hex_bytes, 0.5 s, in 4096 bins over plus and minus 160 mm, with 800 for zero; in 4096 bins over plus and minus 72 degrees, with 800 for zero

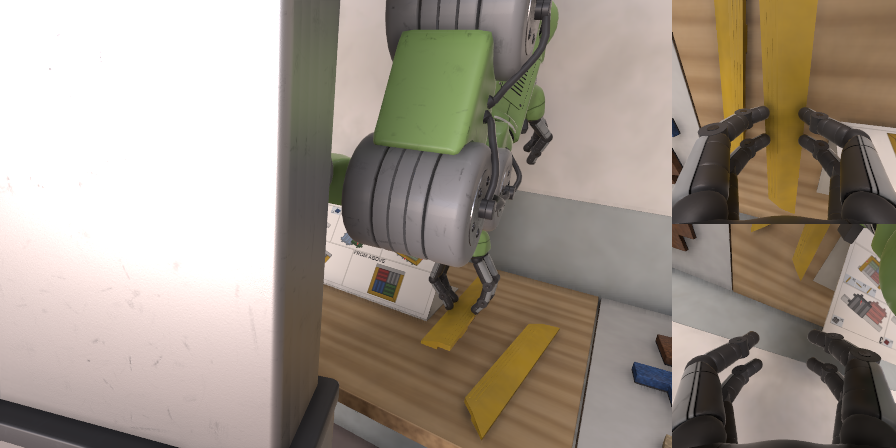R 338 106 823, 27 83 49, -96 19 21, 54, tips 18 -35 147, 18 35 147, -18 35 146, -18 -35 147. L 262 368 716, 16 98 -10, -82 19 54, 31, tips 18 23 146, 18 -24 147, -18 -24 147, -18 26 147. Base. Camera 1227, 2 31 95, 100 -6 0

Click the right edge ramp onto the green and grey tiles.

8008008008008008009238008008008008008008008008008008008007FB7FA7E4800800800DE3800800800800800800800800800800800800800800800
